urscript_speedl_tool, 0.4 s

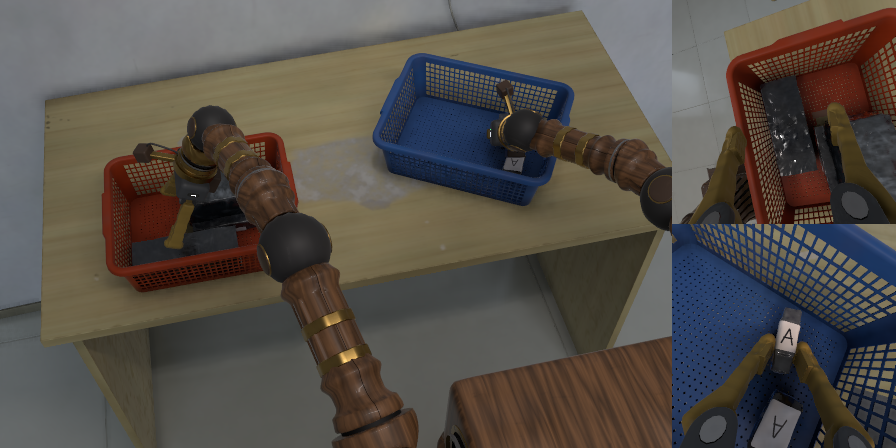R 279 1213 1129, 2 75 66, 100 0 -3, 24. L -325 1105 868, -46 88 -9, -18 1 98, 100. Camera 1239, -4 80 60, 100 4 0

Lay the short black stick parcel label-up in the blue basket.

speedl(in_tool([0.000, 0.000, 0.000, 0.01, 0.02, 0.01]), a=5) # right
rq_move(156) # right
speedl(in_tool([0.000, 0.000, 0.000, 0.00, 0.00, 0.00]), a=5) # left
rq_move(0) # left
